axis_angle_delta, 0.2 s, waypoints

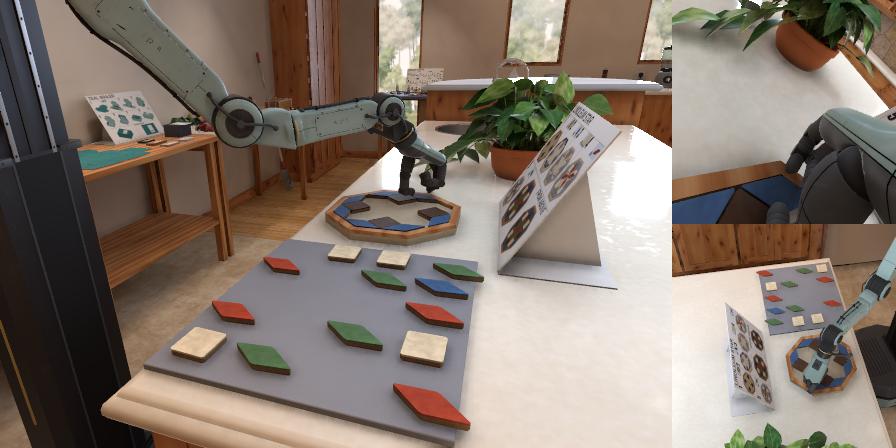R 679 411 946, 0 0 -100, 80 60 0, 22, tips 22 28 129, 23 85 131, 8 53 87, -13 49 78. Base. Camera 692 -722 1297, -20 91 -36, 98 20 -3

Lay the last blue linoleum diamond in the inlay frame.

position: 0.1 -1.3 1.1; rotation: 0.02 0.01 1.00 0.5; gripper: 2.5; thumb: 0.0 -0.1 0.0; index: 0.0 0.1 0.0; middle: 0.0 0.0 0.1; ring: 0.0 0.0 0.1
base: 0.0 0.0 0.0
